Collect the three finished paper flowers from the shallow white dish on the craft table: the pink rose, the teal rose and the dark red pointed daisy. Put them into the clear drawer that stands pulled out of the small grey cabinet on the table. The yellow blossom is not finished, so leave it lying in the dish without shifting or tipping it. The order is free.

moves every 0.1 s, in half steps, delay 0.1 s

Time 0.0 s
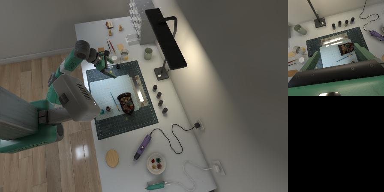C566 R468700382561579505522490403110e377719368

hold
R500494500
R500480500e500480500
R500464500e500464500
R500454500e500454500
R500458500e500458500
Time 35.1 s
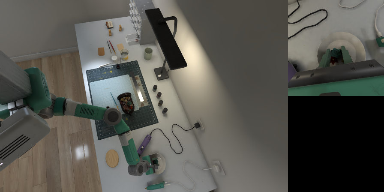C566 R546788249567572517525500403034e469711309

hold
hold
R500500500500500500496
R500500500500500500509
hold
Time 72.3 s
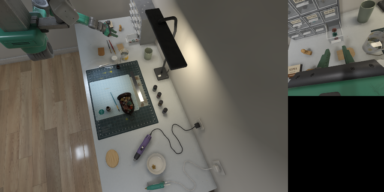C566 R457756517573565522529500404040e337682490

hold
hold
hold
hold
hold
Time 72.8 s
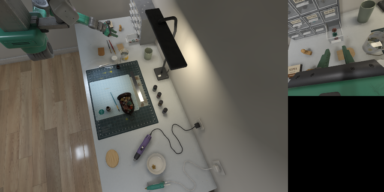C566 R457756517573565522529500404040e337682490

hold
hold
hold
hold
hold
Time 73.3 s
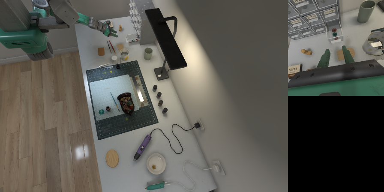C566 R457756517573565522529500404040e337682490

done
